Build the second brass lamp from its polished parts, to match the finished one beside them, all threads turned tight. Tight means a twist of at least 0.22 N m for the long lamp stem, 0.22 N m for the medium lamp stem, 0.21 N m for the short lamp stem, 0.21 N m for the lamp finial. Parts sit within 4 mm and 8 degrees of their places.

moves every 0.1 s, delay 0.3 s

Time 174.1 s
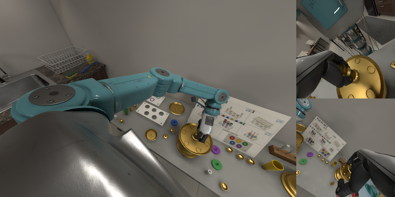C547 R631569230500600500559500581034t515513610i515581611m506543575e604540141 L568627305500600499555501584020t515472624i523438625m506436625e516559325 E548547

hold
hold
Lt500487497i500502499m500507497
Lt500494499i500501500m500503499
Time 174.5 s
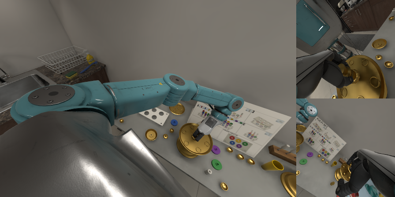C547 R631569230500600500559500581034t515513610i515581611m506543575e604540141 L568627304500600499574501568020t515473624i523438625m506437625e523558316 E548547

Lt500501500i500499500m500499500
Lt500501500
L500500501t500501500i500498500m500498500
Lt500501500i500497500m500497500
Lt500503500i500496500m500495500
Lt500508500i500491500m500491500
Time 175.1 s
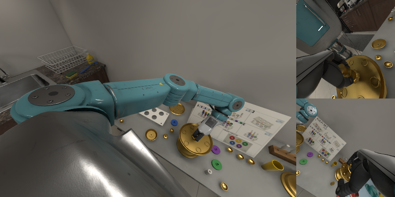C547 R631569230500600500559500581034t515513610i515581611m506543575e604540141 L568627304500600500574500568024t515475624i523437625m506436625e523558316 E548547

Lt500506500
Lt500502500
hold
L500500500500496500500m501500500
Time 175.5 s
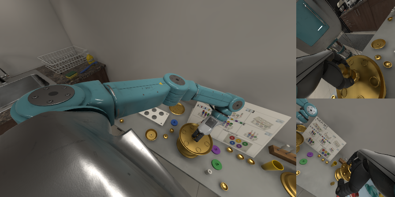C547 R631569230500600500559500581034t515513610i515581611m506543575e604540141 L568627305500600500574500568038t515481624i523429625m506427625e523558317 E548547

L500500500500491500500i500499500
L500500500500480500500
L500500500500468500500
L499501501500457500500
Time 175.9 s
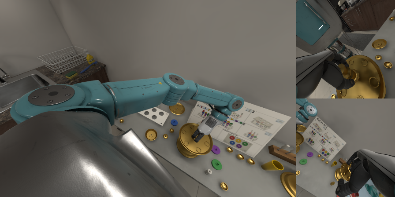C547 R631569230500600500559500581034t515513610i515581611m506543575e604540141 L568627305500600500567500575039t515480624i523427625m507426625e522558318 E548547

L499501501500450499500e458503539
L500500500500446499500
L500499500499445499500
L500499500499448499500e458495526
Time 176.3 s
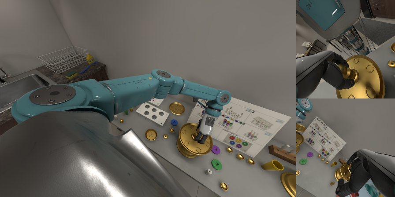C547 R631569230500600500559500581034t515513610i515581611m506543575e604540141 L568628305500600502517499599039t515480624i523426625m507426625e509560331 E548547

L500500500499452499500
L500500500499456499500
L499500499499461499500
L499500498499465500500e486498506
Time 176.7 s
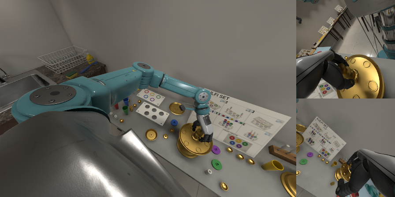C547 R631569230500600500559500581034t515513610i515581611m506543575e604540141 L568627305499600501443498582039t515480624i523426625m507426625e492558343 E548547

L499500498499466500500e484519500
L500500499499461500500e480540493
L501500501500455500500e486547486
L501500502501454499500
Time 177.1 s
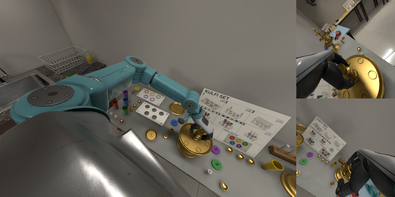C547 R631569230500600500559500581034t515513610i515581611m506543575e604540141 L568627304499600500409499541039t515480624i523426625m507426625e484558345 E548547

L501499501501458499500
L501499501501472499500
L501500500501488500500
L500501500
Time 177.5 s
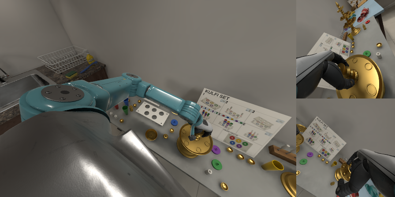C547 R631569230500600500559500581034t515513610i515581611m506543575e604540141 L568627305500600499402500479039t515480624i523426625m507426625e482574339 E548547

hold
L500500500500500500500
L500500500
Lt500496500i500503500m500504500
Lt500495500i500504500m500505500
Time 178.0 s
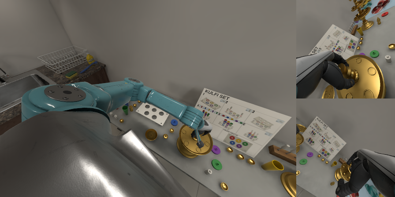C547 R631569230500600500559500581034t515513610i515581611m506543575e604540141 L568627305500600500405500468039t515480624i523426625m507426625e483576338 E548547

Lm500505500
Lt500496500i500504500m500505500
Lt500497500m500505500
Lt500497500i500504500m500505500
Lt500496500i500503500m500505500
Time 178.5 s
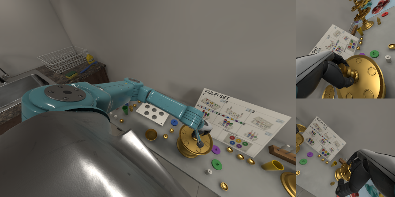C547 R631569230500600500559500581034t515513610i515581611m506543575e604540141 L568627305500600500405500468029t515475624i523430625m507432625e483576338 E548547

Lt500501500i500504500m500500499
Li500504500
Li500504500
Lt501489498i500503499m499506499
Lt502477493i499508497m499512496
hold
L500500500500502500500t502477492i498509497m499514494
